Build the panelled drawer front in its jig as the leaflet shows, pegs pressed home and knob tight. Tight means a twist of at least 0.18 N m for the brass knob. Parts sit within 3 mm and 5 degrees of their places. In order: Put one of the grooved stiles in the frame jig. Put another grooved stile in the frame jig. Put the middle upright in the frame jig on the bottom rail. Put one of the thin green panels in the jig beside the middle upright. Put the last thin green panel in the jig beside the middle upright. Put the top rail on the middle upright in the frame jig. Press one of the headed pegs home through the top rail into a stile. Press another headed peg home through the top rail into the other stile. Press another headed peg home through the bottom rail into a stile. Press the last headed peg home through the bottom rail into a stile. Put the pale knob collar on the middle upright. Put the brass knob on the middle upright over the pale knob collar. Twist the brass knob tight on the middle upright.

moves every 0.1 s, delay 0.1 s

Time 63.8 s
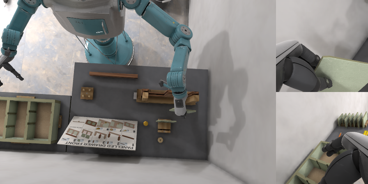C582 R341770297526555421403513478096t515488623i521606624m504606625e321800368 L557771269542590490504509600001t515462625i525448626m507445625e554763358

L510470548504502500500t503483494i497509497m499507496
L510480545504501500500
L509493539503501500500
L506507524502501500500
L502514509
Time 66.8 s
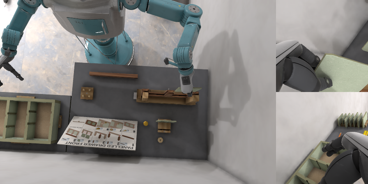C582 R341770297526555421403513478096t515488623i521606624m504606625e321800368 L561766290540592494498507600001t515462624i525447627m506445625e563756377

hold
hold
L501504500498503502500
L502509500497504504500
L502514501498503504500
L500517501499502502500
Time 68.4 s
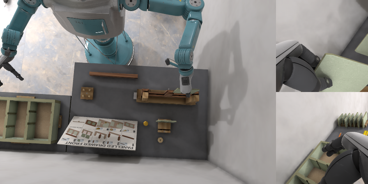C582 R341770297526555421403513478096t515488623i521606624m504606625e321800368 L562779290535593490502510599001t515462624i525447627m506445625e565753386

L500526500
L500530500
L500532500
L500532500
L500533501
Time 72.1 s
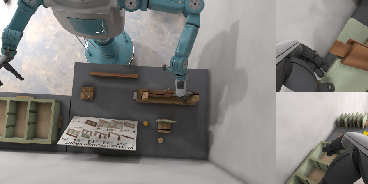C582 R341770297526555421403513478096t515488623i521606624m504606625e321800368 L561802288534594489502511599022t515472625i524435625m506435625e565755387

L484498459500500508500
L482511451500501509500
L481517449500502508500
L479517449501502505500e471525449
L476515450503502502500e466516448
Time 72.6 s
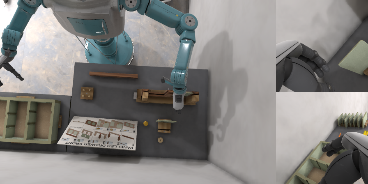C582 R341770297526555421403513478096t515488623i521606624m504606625e321800368 L551805263519598490503510599022t515472625i524435625m506435625e555771363

L476517458503502499500e467510455
L479520468503501497500
L489521482
L497519494
L501513500
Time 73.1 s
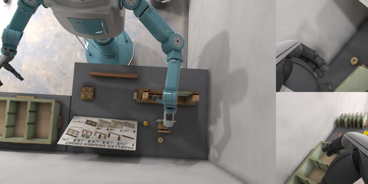C582 R341770297526555421403513478096t515488623i521606624m504606625e321800368 L543815250520598494504505600022t515472625i524435625m506435625e543776348

hold
hold
hold
L500508500
L500516500
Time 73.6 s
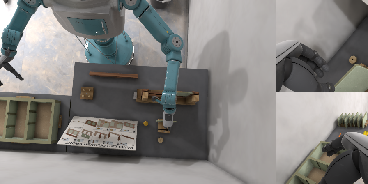C582 R341770297526555421403513478096t515488623i521606624m504606625e321800368 L543816250521598493504506600022t515472625i524435625m506435625e543777348

L499520500
L500520500
L500518500
L500515500
L500513500
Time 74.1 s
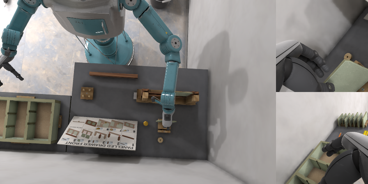C582 R341770297526555421403513478096t515488623i521606624m504606625e321800368 L543827250521598494504506600022t515472625i524435625m506435625e541780348

L500512500
L500507500
hold
L500500500
Lt500494500i500505500m500505500
hold
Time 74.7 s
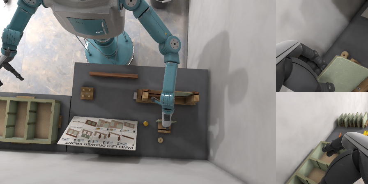C582 R341770297526555421403513478096t515488623i521606624m504606625e321800368 L543830250521598494504506600019t515471625i524436625m506436625e541782348

Lt500494500i500505500m500505500
Lt500495500i500505500m500505500
Lt500495500i500505500m500505500
Lt500495500i500505500m500505500
Lt500495500i500506500m500506500
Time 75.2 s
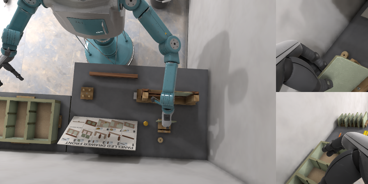C582 R341770297526555421403513478096t515488623i521606624m504606625e321800368 L543830250520598494504506600004t515463625i524444626m506444626e541782348

Lt500498499i499502499m500501499
Lt501492497i499503498m500503498
Lt501485494i498505497m499505496
Lt502483493i498507497m499507496
Lt501484494
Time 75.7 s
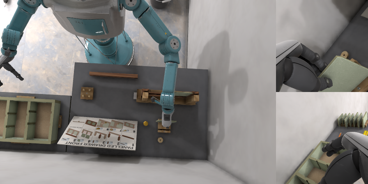C582 R341770297526555421403513478096t515488623i521606624m504606625e321800368 L543830250521598494504506600001t515461624i524445625m506445625e541782348

hold
Lm500508497
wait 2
L500489500
L500478501
L500464503
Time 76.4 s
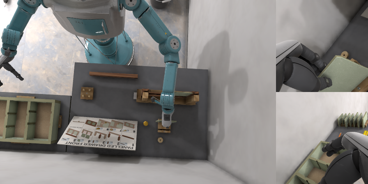C582 R341770297526555421403513478096t515488623i521606624m504606625e321800368 L543827249521598493504506600001t515461624i524445625m507445626e541780349

L498455507501500500500
L497448515501501499500
L496448524e519479513
L494449529501501500500
L492450531502502500500
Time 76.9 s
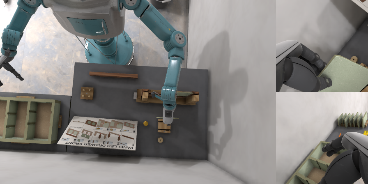C582 R341770297526555421403513478096t515488623i521606624m504606625e321800368 L541803257522597494505505600001t515461624i524445625m507445626e549771354

L489451532502502501500
L487451532501502501500
L486451533
L485451533
L484453533
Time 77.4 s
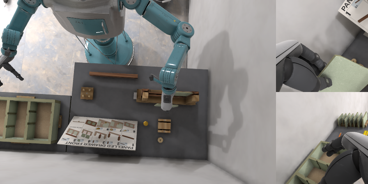C582 R341770297526555421403513478096t515488623i521606624m504606625e321800368 L535777274521598494508504600001t515461624i524445625m507445626e555762360

L484456534500499501500
L485465534500498501500
L486477531501498500500
L490495518501498500500
L496510506
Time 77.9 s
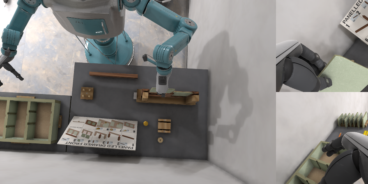C582 R341770297526555421403513478096t515488623i521606624m504606625e321800368 L527760291521598494506505600001t515461624i524445625m507445626e556757361

L500512500t502485495m498508496
L500505500
hold
hold
L500505500499502500500
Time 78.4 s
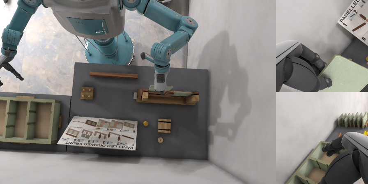C582 R341770297526555421403513478096t515488623i521606624m504606625e321800368 L527763291521598495505504600001t515461624i523445625m505445625e557758363

L499510500499504499500
L499515501499503499500e506501512
L499517501e507500514
L500515500
L500512500
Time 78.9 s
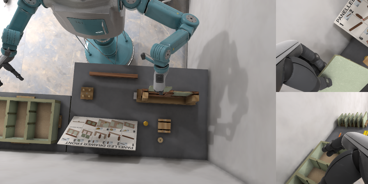C582 R341770297526555421403513478096t515488623i521606624m504606625e321800368 L527770291521597492509506599001t515461624i523445625m505445625e560759368

L500511500
L500509500
L500505500
L500502500
hold
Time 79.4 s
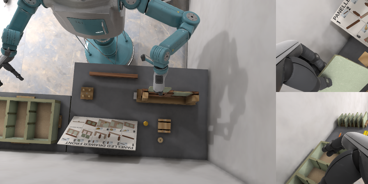C582 R341770297526555421403513478096t515488623i521606624m504606625e321800368 L527774291521597493509506599001t515461624i523445625m505445625e560759370

hold
L500508500
L500517500
L500526500t501485495i499507498
L500530500
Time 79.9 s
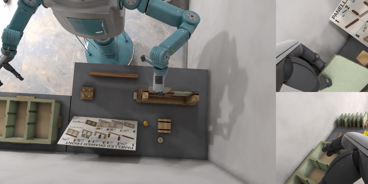C582 R341770297526555421403513478096t515488623i521606624m504606625e321800368 L527779291521597493509506599001t515461624i524445625m505445625e561760372

L500532500
L500532500
L500533501
L500532501
L500529500
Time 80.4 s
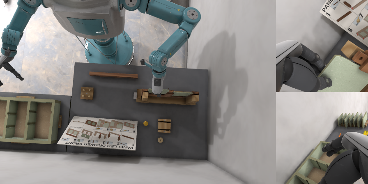C582 R341770297526555421403513478096t515488623i521606624m504606625e321800368 L527796291521597493509506599001t515461625i524445626m505445626e562762377

L500525500
L500519500
L500514500
L500510500
L500508500
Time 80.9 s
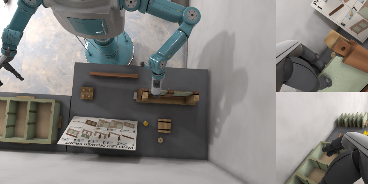C582 R341770297526555421403513478096t515488623i521606624m504606625e321800368 L527807291521597493509506599001t515461625i524445626m505445626e563763378

L500504500
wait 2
Lt500493498i499504499m500504498
Lt501500500i500501500m500501500
Lt500501500i500499500m500499500
Lt500501500i500498500m500498500
Lt500501500i500497500m500497500
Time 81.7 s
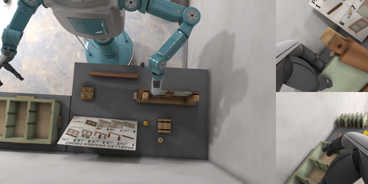C582 R341770297526555421403513478096t515488623i521606624m504606625e321800368 L527808291521597493509506599004t515463625i524444626m505444626e563764378

Lt500502500i500497500m500497500
hold
hold
Li500500499m501500500
hold
Lt501504500i500497500m501496500
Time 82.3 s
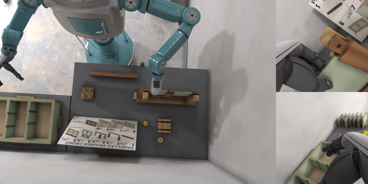C582 R341770297526555421403513478096t515488623i521606624m504606625e321800368 L527808291521597493509506599009t515465625i524441625m506441626e563764378

L500498500t500507499i500494500m500494499
L500497500
Lt500504500i500497500m500497500
hold
hold
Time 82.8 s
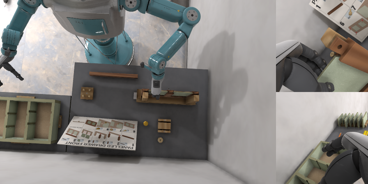C582 R341770297526555421403513478096t515488623i521606624m504606625e321800368 L527807291521597493509506599022t515472624i524435625m506435625e563764378

L500490500
L499481500500501500500t500502500i500498500m500498500
L496476503499505500500t500507500i500492500m500492500
L493476507499510499500t500508500i500491500m500491500
L488479511498517499500m500494500
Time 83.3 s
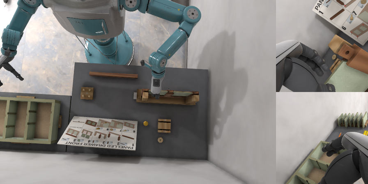C582 R341770297526555421403513478096t515488623i521606624m504606625e321800368 L525798293521597490516507599034t515477625i524428625m506428625e563761379

L483483514498524498500
L480486516498527498500
L479488516498528498500
L479492516499528499500
L479496515499528499500
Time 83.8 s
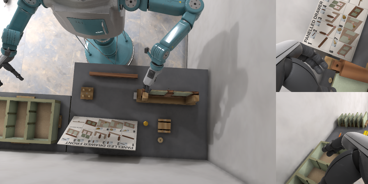C582 R341770297526555421403513478096t515488623i521606624m504606625e321800368 L515791300517596477559508580039t515480625i524426625m506426625e565753387

L478500514499529499500
L477504514499529499500
L477507513499529499500
L477510513499528499500
L476512512499528499500
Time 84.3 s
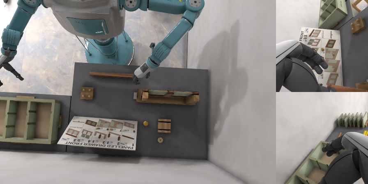C582 R341770297526555421403513478096t515488623i521606624m504606625e321800368 L502793307505595469591508540039t515480625i524426625m506426625e565754387

L476514511499529499500
L476517511500529499500
L475518511500529499500
L475519510499528499500e491521476
L475520510499528499500e489522475
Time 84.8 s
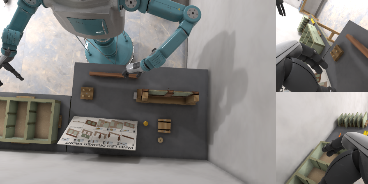C582 R341770297526555421403513478096t515488623i521606624m504606625e321800368 L487803313489594469598506483039t515480625i524426625m506426625e562764376

L476521509499528499500e486523473
L476521509499529499500
L477521509499528500500
L478522509498528501500
L479524508498528501500
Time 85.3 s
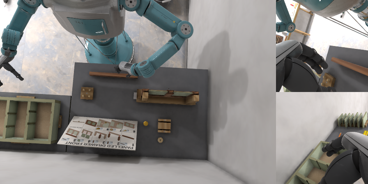C582 R341770297526555421403513478096t515488623i521606624m504606625e321800368 L476813318476594475580505440039t515480625i524426625m506426625e553777363

L480524507497528502500
L482525507497528504500
L484526506496527505500
L486527505496527506500
L488527504496527507500
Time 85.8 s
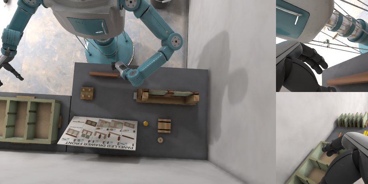C582 R341770297526555421403513478096t515488623i521606624m504606625e321800368 L465828322457589488536505407039t515480625i524426625m506426625e542787354

L489529504496526509500
L490532503495525509500e480513490
L491534503495523507500
L492534502496518505500
L495529501498510503500
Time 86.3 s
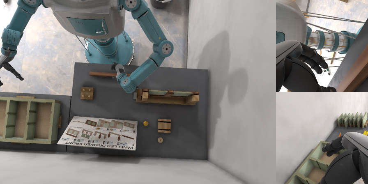C582 R341770297526555421403513478096t515488623i521606624m504606625e321800368 L460845324443582503496501400039t515480625i524426625m506426625e531795349

L499522500499504501500
L501512500
hold
L500500500
hold
L500501500
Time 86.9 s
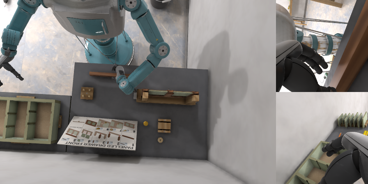C582 R341770297526555421403513478096t515488623i521606624m504606625e321800368 L460849324443582503495500400039t515480625i524426625m506426625e529797349

L500507500
L500515499
L500517499500499500500
L499516500
L500514501
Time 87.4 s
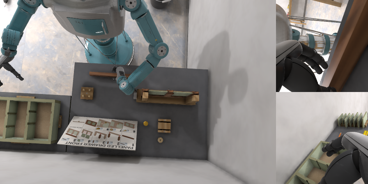C582 R341770297526555421403513478096t515488623i521606624m504606625e321800368 L460856324443582503495500400039t515480625i524426625m506426625e527800350

L500512500
L500507500
hold
hold
Lt500496500i500503500m500503500
Lt500490500i500508500m500509500
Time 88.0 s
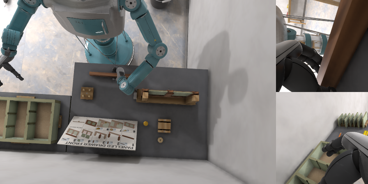C582 R341770297526555421403513478096t515488623i521606624m504606625e321800368 L460859324443582503495500400039t515480625i524426625m506426625e526801350

Lt500487500i500512500m500512500
Lt500489500i500512500m500512500
Lt501497499i499501500m500501499
Lt501492497i499501499m500502498
Lt502483494i499504498m499506496
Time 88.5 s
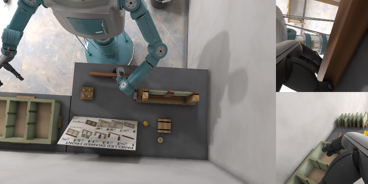C582 R341770297526555421403513478096t515488623i521606624m504606625e321800368 L460859324443582503495500400019t515470625i524436626m507436626e526801350

Lt502481493i499508497m499509496
L500500500t501483494
Lt501482494i499510497m500511496
hold
hold
hold
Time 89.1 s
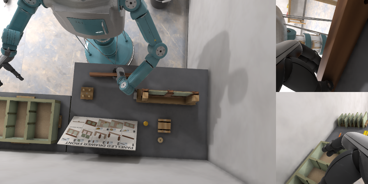C582 R341770297526555421403513478096t515488623i521606624m504606625e321800368 L460859324443582503495500400016t516468624i524436625m507436625e526801350

L500490500
L500478500
L501463499498497499500
L502454499497493498500e520481500
L504449499495486495500
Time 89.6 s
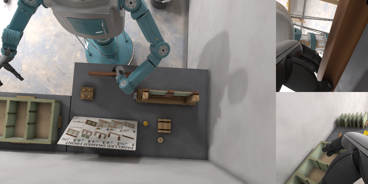C582 R341770297526555421403513478096t515488623i521606624m504606625e321800368 L460845324444583498500497400016t516468624i524436625m507436625e532796350

L505450499492479492500
L506453499491475491500
L507456497491475491500
L511461495492474492500
L514464492493473495500
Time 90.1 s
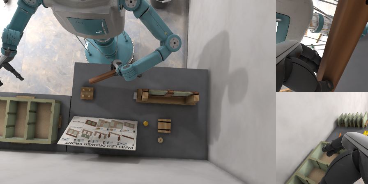C582 R341770297526555421403513478096t515488623i521606624m504606625e321800368 L465822321467587464540479411016t515468624i524436625m507436625e544784354

L518467489494472497500
L521469488494472499500
L523472486495472501500
L524473485495472502500
L526475484495472502500
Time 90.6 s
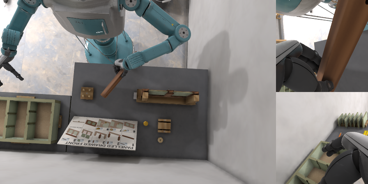C582 R341770297526555421403513478096t515488623i521606624m504606625e321800368 L477806314492583444578470445016t515468624i524436625m507436625e554774362

L527476484495472503500
L528478483495471504500
L528478482495472504500
L528479482495472505500
L529480482495472505500
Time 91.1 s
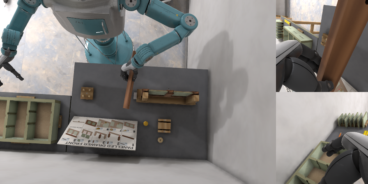C582 R341770297526555421403513478096t515488623i521606624m504606625e321800368 L494793303520578440597474499016t515468624i524436625m507436625e560765372

L529481483496472505500
L529482483496472504500
L530483483495472504500
L530484485495472504500
L530486486496471505500t500482494
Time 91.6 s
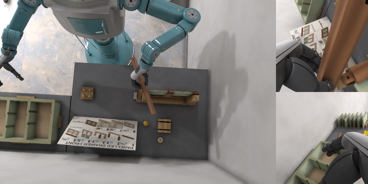C582 R341770297526555421403513478096t515488623i521606624m504606625e321800368 L509785296540576449588483544016t515468624i524436625m507436625e562761375

L531488487496471505500
L531490489496472504500
L531493491496472504500
L532496493497472505500
L533500495497472505500e500499499
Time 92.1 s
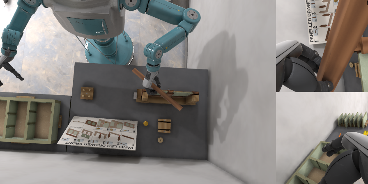C582 R341770297526555421403513478096t515488623i521606624m504606625e321800368 L528780291556578472551495586016t515468624i524436625m507436625e562762374

L533503497497471505500e500499499
L533506498498472505500
L529512498498475504500
L525517499498479503500
L515519499499488502500
